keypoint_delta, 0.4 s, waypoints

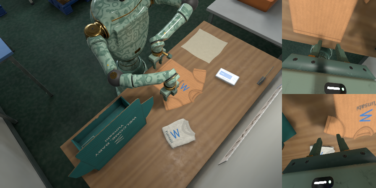R 83 995 524, 0 100 -1, 73 0 69, 48. L 25 990 762, 1 100 0, -71 1 -71, 45. Base. Camera 1128, -8 87 48, 100 9 0

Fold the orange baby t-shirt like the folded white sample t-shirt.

R515585500501500496498501499 L448589479499501499499501499 B500500500
